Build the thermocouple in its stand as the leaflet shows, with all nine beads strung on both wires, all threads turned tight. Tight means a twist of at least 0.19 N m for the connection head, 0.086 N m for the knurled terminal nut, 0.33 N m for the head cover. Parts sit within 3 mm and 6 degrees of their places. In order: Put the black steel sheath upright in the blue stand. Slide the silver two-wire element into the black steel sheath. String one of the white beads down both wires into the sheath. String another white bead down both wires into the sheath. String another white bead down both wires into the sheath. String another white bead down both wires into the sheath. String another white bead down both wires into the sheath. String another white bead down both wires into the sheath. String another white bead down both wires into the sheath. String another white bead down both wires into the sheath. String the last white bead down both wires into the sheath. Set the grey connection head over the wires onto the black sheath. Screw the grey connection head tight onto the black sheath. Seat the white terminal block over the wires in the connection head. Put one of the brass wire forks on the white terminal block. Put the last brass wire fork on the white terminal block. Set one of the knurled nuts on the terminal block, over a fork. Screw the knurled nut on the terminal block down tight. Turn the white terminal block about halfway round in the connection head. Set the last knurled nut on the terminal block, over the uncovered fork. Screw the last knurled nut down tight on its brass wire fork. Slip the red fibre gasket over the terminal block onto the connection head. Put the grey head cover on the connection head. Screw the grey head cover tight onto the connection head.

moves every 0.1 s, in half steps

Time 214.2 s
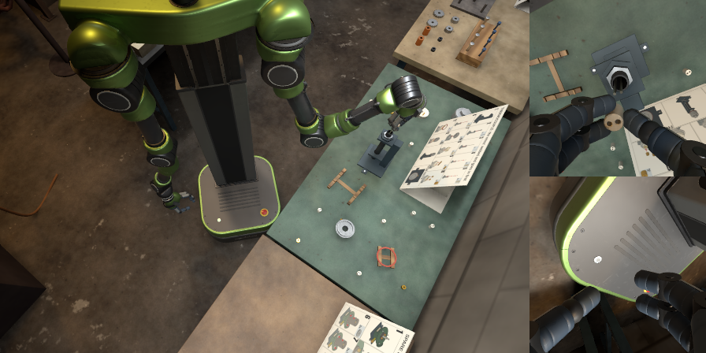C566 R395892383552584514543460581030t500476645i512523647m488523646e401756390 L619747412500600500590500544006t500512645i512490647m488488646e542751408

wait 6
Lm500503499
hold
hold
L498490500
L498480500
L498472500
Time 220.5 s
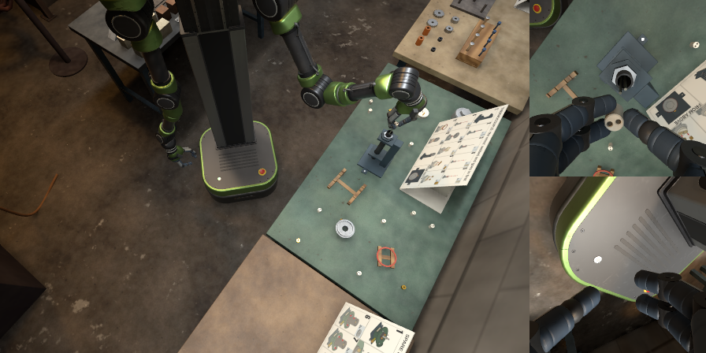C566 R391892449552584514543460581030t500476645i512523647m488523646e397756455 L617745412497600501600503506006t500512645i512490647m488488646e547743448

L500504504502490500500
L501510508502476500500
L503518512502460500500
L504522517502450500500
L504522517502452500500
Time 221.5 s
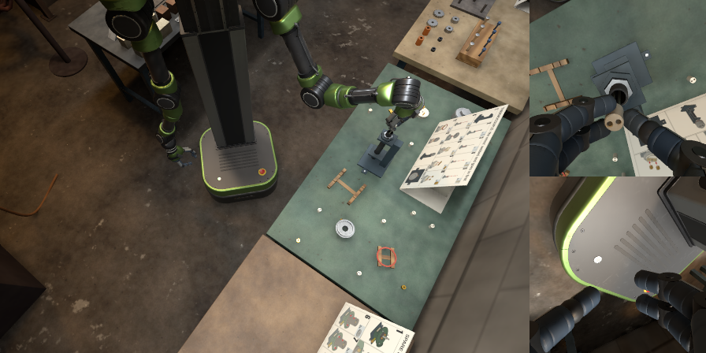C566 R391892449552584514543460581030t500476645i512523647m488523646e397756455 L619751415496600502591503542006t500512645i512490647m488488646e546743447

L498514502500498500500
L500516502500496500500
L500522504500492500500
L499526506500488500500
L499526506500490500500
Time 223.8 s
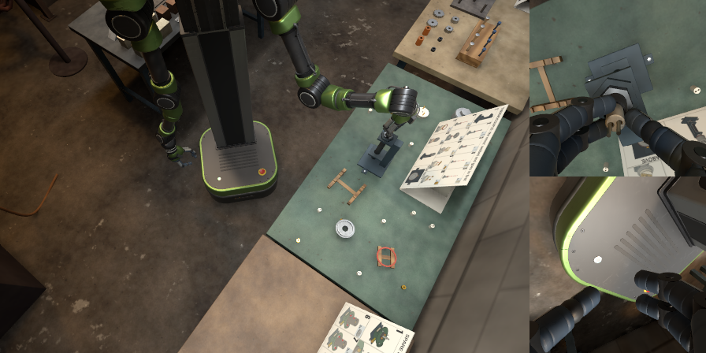C566 R391892449552584514543460581030t500476645i512523647m488523646e397756455 L619761415496600502587503549010t500515646i512489646m488487646e544745449

L498500502t500505499i500490500m500492500
Li500490501m500495501
Lt500502500i500490500m500498500
Li500497500
L498496502t500502500m500499500
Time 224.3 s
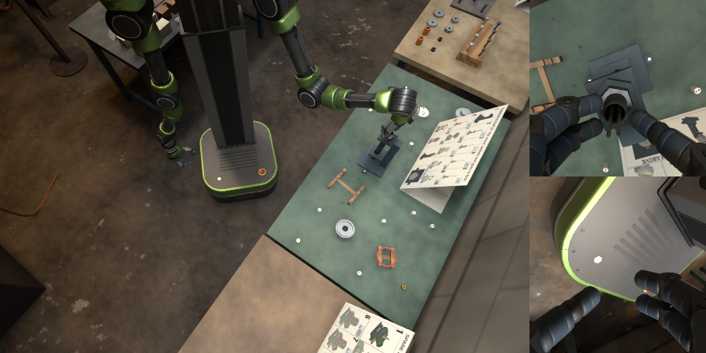C566 R391892449552584514543460581030t500476645i512523647m488523646e397756455 L619761415496600502587503549023t500520645i512479646m488481646e544745449

L498482502m500499500
L498464502t500501500
L499442506499496494500i500501500
L498428518495488487500
L498426546491468471500
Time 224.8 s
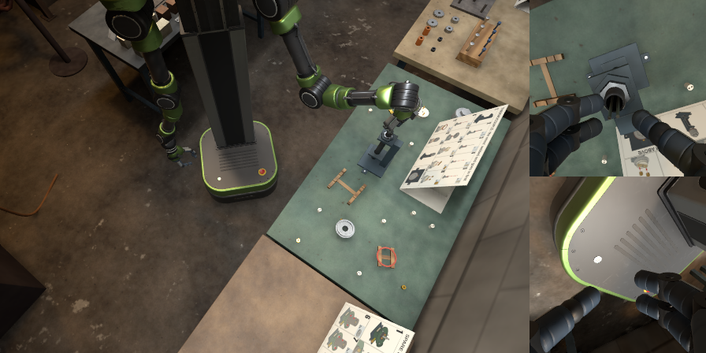C566 R391892449552584514543460581030t500476645i512523647m488523646e397756455 L619753416499600501586501551024t500521645i512480646m488480646e545744448

L496438578486446456500
L498476606479422450500
L498514620471404449500
L501544619458398452500
L500560606448398455500
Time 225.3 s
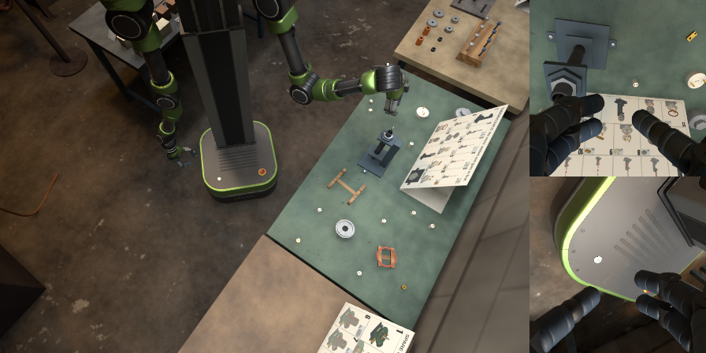C566 R391892449552584514543460581030t500476645i512523647m488523646e397756455 L620748433529595493552490585024t500521645i512480646m488480646e535751458

L499564588438404460500
L499562574429408465500
L498554562421410470500
L499548554414410478500
L498544546411410483500
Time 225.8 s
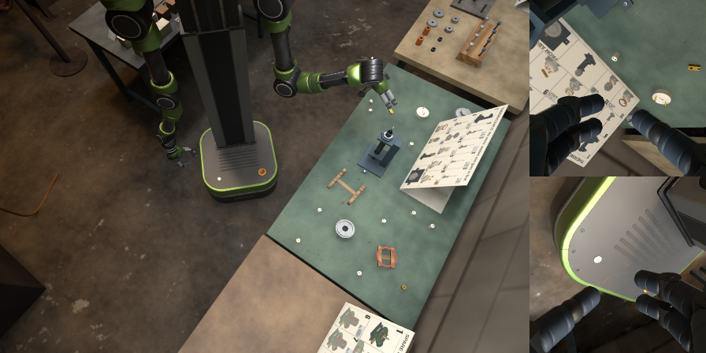C566 R391892449552584514543460581030t500476645i512523647m488523646e397756455 L621762450563575481483537591024t500521645i512480646m488480646e518756470

L498540540410410491500
L499536536410408497500
L499534534411406505500
L499534534412404514500
L501532534416404520500
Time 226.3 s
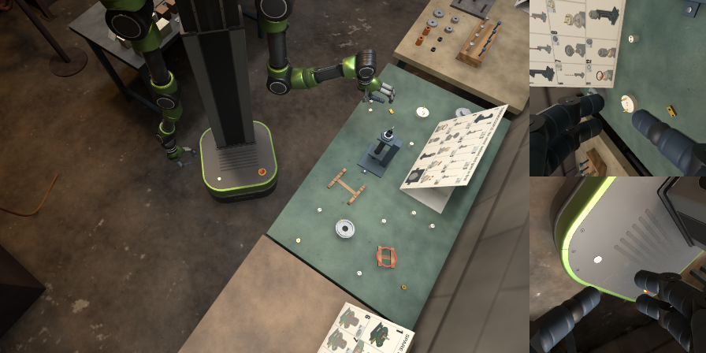C566 R391892449552584514543460581030t500476645i512523647m488523646e397756455 L622769458577562485442578525024t500521645i512480646m488480646e511756474

L501534534419404526500
L502534536422404533500
L504538539426404541500
L506542543431404548500
L505548549438404554500
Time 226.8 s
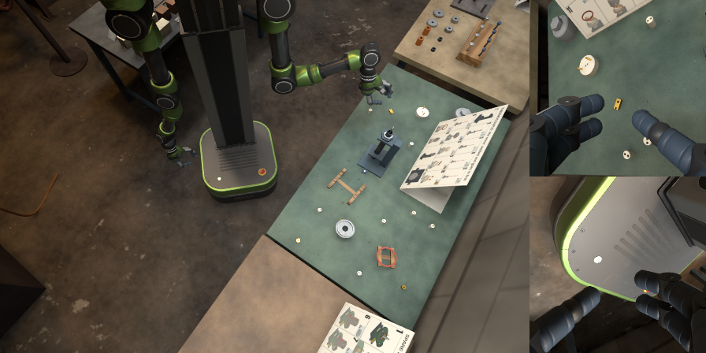C566 R391892449552584514543460581030t500476645i512523647m488523646e397756455 L623778466566576499439552441024t500521645i512480646m488480646e516756475

L507556557446406561500
L508564565455406570500
L509572573463408575500
L510578579471408574500
L510584583479408566500
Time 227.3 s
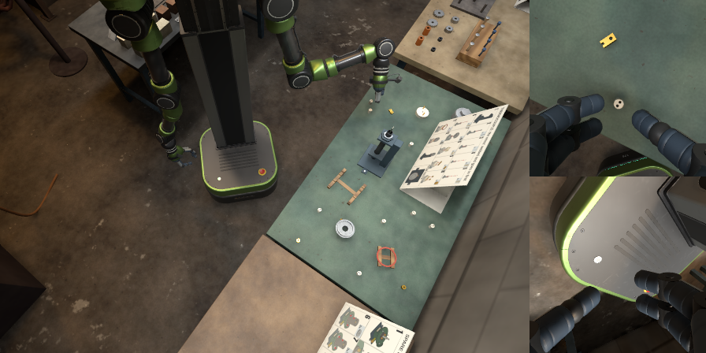C566 R391892449552584514543460581030t500476645i512523647m488523646e397756455 L624792479521598502482506402024t500521645i512480646m488480646e532753480

L507582577486412545500
L504574567492420523500
L500560546497442508500
L497544526500466502500
L497528512
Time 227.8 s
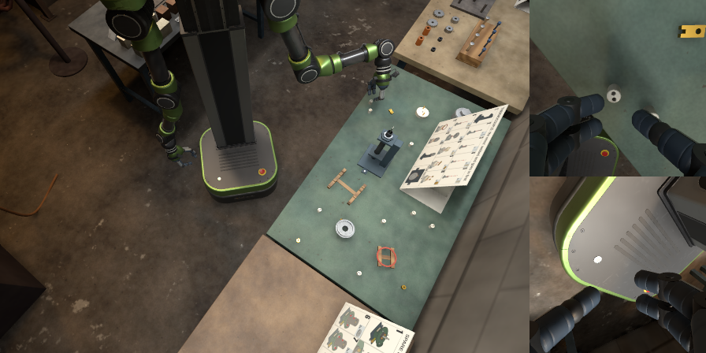C566 R391892449552584514543460581030t500476645i512523647m488523646e397756455 L625807491499600499531499405024t500521645i512480646m488480646e537751484

L500516504502494498500
L500508502
hold
hold
hold
hold
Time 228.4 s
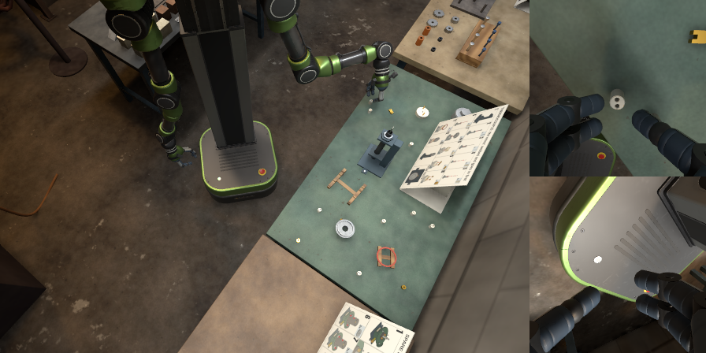C566 R391892449552584514543460581030t500476645i512523647m488523646e397756455 L625809492500600500534500406024t500521645i512480646m488480646e536751484

hold
L498498500
L498496500
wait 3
L500510498
L500522496
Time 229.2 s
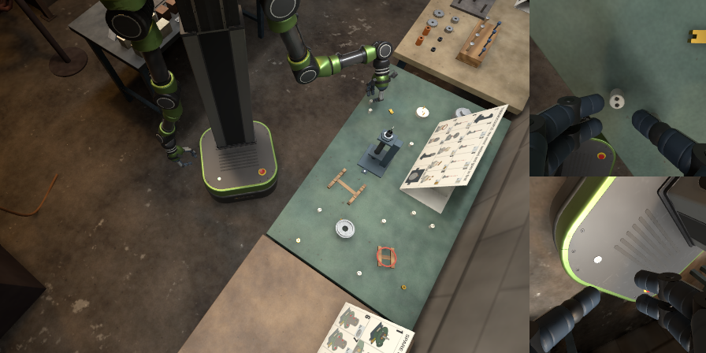C566 R391892449552584514543460581030t500476645i512523647m488523646e397756455 L625809492500600500534500406024t500521645i512480646m488480646e536751484

L502532496
L500536498
L500534500
L498530500
L498520500
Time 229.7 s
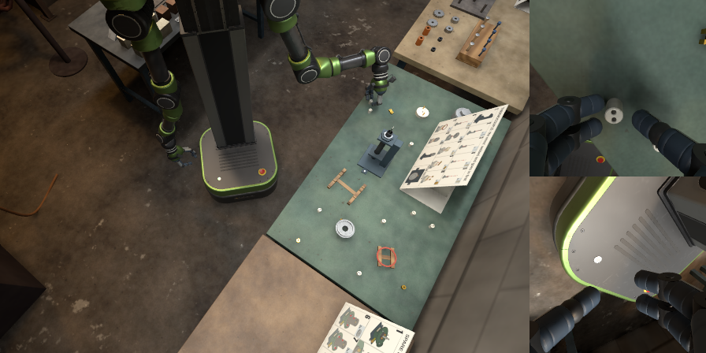C566 R391892449552584514543460581030t500476645i512523647m488523646e397756455 L625817491500600500534500406024t500521645i512480646m488480646e537751484

hold
hold
Lt500497500i500503500m500503500
Lt500496500i500504500m500504500
Lt500496500i500504500m500504500
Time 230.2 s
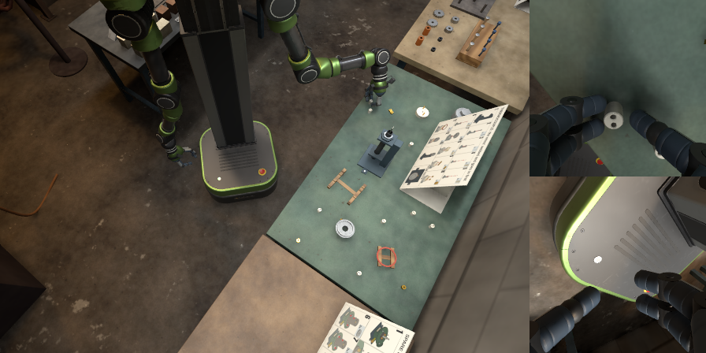C566 R391892449552584514543460581030t500476645i512523647m488523646e397756455 L625818491500600500534500406020t500519645i512482646m488482646e537751484

Lt500496500i500504500m500504500
Lt500496500i500504500m500504500
Lt500496500i500504500m500504500
Lt500496500i500504500m500504500
Lt500496500i500504500m500504500
Lt500501500i500505500m500504500
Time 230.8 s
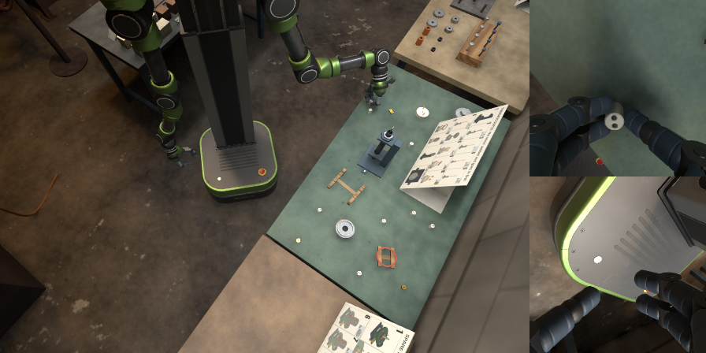C566 R391892449552584514543460581030t500476645i512523647m488523646e397756455 L625818491500600500534500406008t500513646i512488647m488488647e537751484

Lt500499500i500501500m500501500
Lt500496498i500503499m500502499
Lt500493497i500502498
Li500504498m500503498
Lt500494498m500504498
Lt500495499
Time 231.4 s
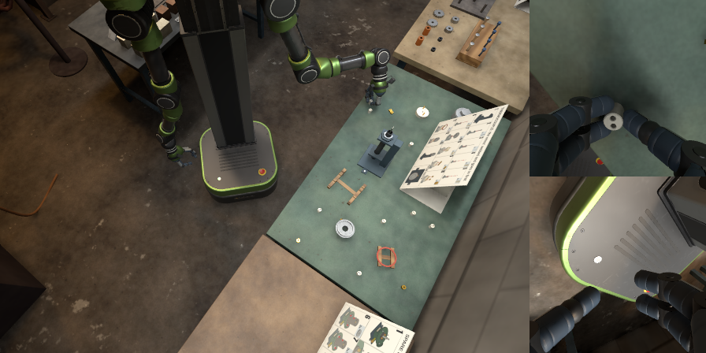C566 R391892449552584514543460581030t500476645i512523647m488523646e397756455 L625818491500600500534500406006t500512644i512488646m488488646e537751484

Lm500504499
hold
hold
L500482500
L498464498
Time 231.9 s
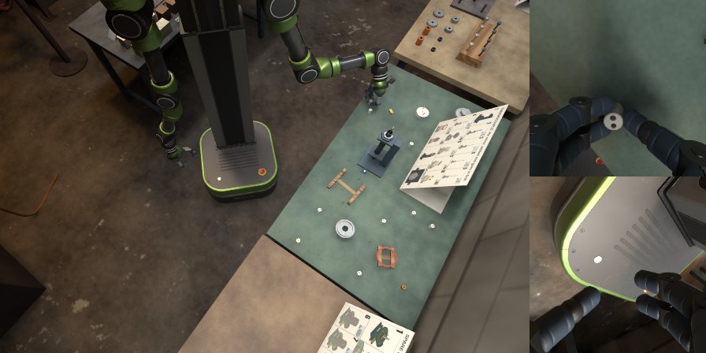C566 R391892449552584514543460581030t500476645i512523647m488523646e397756455 L625818491500600500534500406006t500512645i512488646m488488646e537751484

L497440486
L495420467500498500500
L492402441500494500500
L490392419500490500500
L489386405500486500500
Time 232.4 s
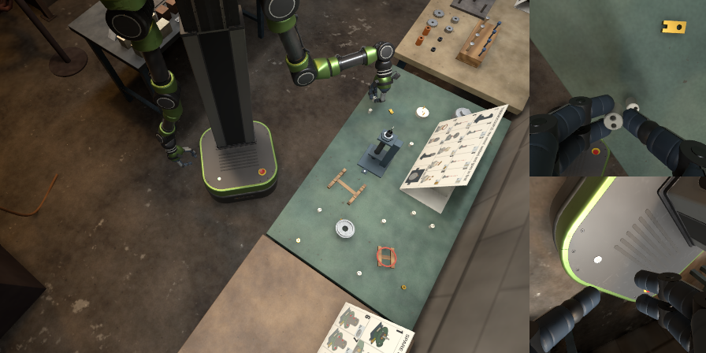C566 R391892449552584514543460581030t500476645i512523647m488523646e397756455 L624801483500600500536500407006t500512645i512488646m488488646e534752481

L488382398500482502500
L486382396498478502500
L488382396498476500500
L488382396498474500500
L488382396498472500500
